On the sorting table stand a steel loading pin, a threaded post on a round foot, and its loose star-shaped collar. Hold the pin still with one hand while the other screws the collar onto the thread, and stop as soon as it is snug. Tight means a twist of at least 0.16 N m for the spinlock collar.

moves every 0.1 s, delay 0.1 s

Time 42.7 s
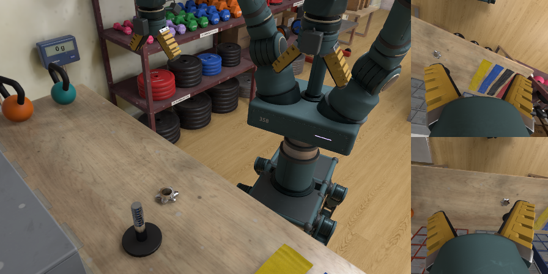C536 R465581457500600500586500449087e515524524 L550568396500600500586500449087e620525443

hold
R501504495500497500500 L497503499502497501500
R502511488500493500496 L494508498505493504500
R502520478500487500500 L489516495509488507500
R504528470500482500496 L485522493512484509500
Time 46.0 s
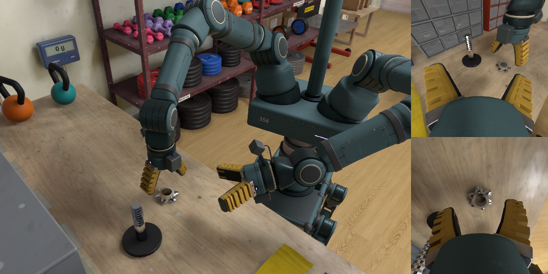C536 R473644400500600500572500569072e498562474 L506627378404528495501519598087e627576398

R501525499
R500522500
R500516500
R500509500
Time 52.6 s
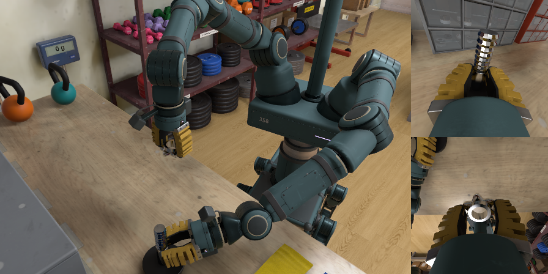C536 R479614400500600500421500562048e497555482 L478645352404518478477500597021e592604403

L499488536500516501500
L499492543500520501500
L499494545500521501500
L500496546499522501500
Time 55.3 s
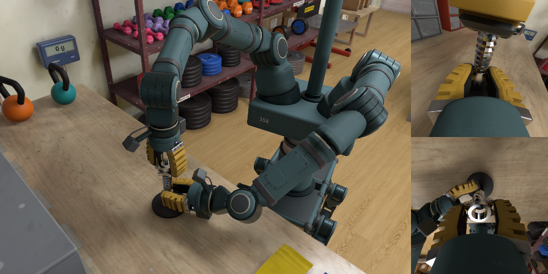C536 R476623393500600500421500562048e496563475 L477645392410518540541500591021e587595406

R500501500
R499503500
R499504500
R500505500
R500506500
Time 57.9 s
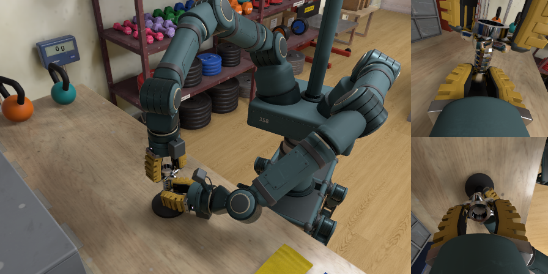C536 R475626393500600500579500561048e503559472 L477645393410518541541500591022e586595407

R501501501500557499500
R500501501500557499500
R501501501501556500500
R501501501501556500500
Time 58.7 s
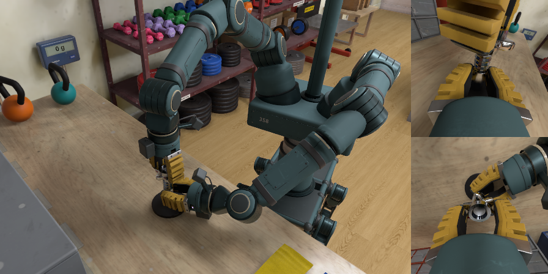C536 R475627393500600500558500418048e510557468 L477645393410518541541500591022e587595406

R501501501500557500500
R501501501500556500500
R501501500500556499500
R501501500500557499500
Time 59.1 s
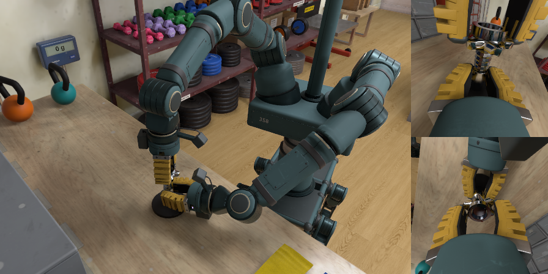C536 R475627393500600500470500405048e516556465 L477645393410518541541500591022e587595406

R501501500500555500500
R501501501500556500500
R501501501500556500500
R501501501501556500500
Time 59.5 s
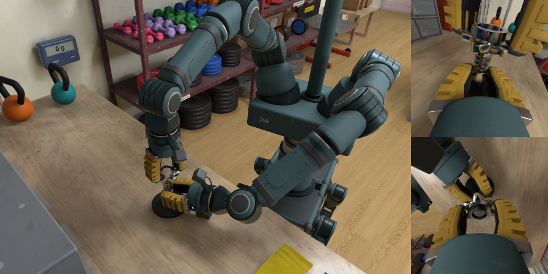C536 R475627393500600499411500455048e520556462 L477645392410518541541500591022e587595406

R501501501501556500500
R501501500500555500500
R501501500500548500500
R501501500500537500524
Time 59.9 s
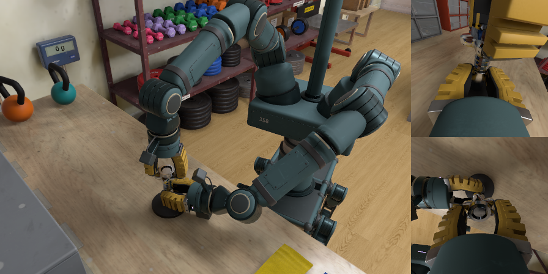C536 R475628393500600500404500529048e524557459 L477645392410518541541500591022e586595406

R501501501500522500500
hold
hold
hold
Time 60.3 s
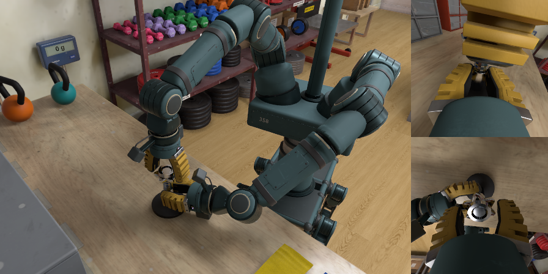C536 R476628393500600500412500547068e525558459 L477645392410518541541500591021e587595406

R500499500
hold
hold
R500499500500488500500 L501499500
R500499500500475500500
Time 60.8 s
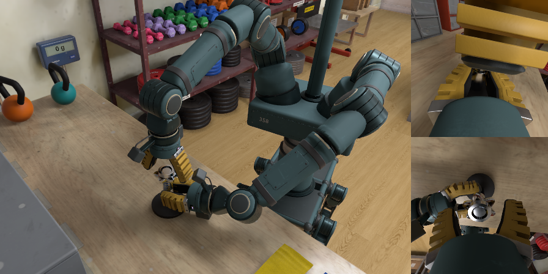C536 R476628393500600500411500546072e525558459 L477645392410518541541500591021e586595406

R500499500500460500500 L501500500
R500500500500450500500 L500501501
R500500501500445500500
R500499501500443500500
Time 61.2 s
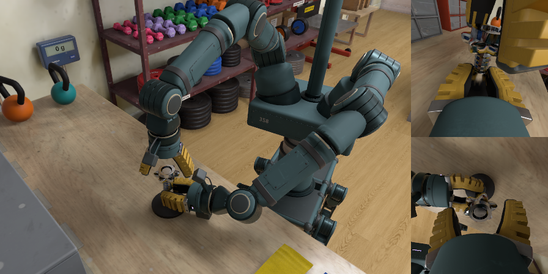C536 R476628393500600500400500498072e522557460 L477645392410518540541500591021e586595407

R500500501500443500500
R500500500500443500500
R500500500500443500500
R500500500500443500500
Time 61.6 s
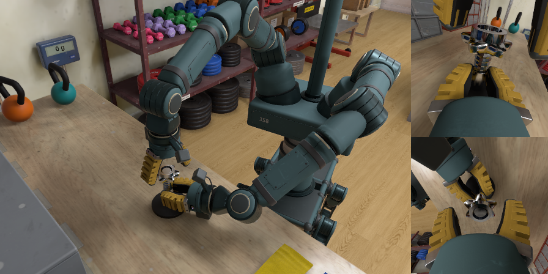C536 R476628393500600500441500420072e517556464 L477645392410518540541500591022e586595406

R500500500500443500500
R500500500500445500500
R500499500500445500500
R500500500500443500500 L501501500
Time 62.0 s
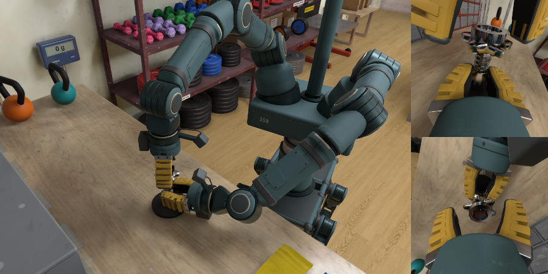C536 R476628393500600500517500402072e513557466 L477645392410518540541500591022e586595406

R500500500500443500500
R500500500500444500500
R500500500500445500500 L500501500
R500500500500443500500
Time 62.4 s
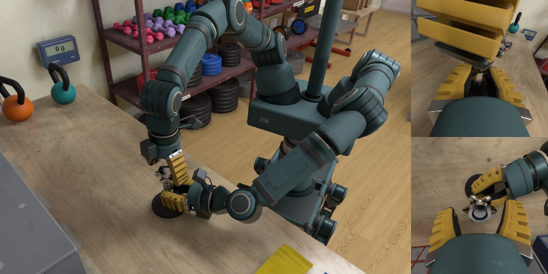C536 R476628393500600500584500445072e509557468 L477645392410518541541500591022e586595406

R500500500500444500500
R500500500500444500500
R500500500500444500500
R500500500500443500500
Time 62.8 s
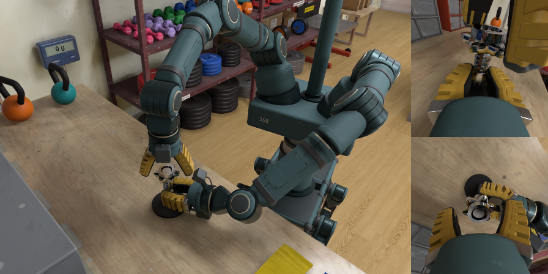C536 R476628393500600500599500512072e506558470 L477645392410518540541500591022e586595406

R500500500500444500500
R500500500500445500500
R500500500500443500500
R500500500500444500500
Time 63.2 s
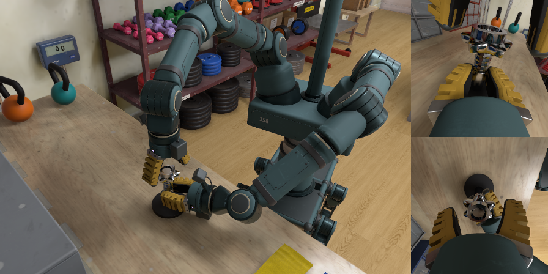C536 R476628393500600500551500586072e501561472 L477645392410518541541500591022e586595406

R500500500500443500500
R500500500500443500500e489508505
R500501500500444500500
R499501500500443500500
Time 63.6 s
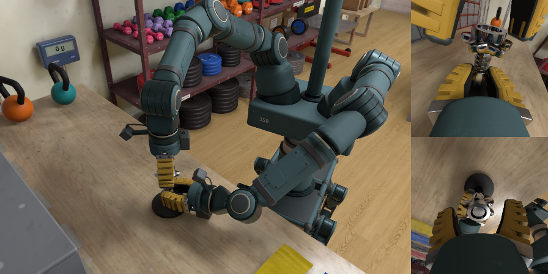C536 R476628393500600500474500596072e497564474 L477645392410518541541500591022e586595406

R500500499500443500500
R500500500500448500500
R500500500500467500500
R500500500500487500500
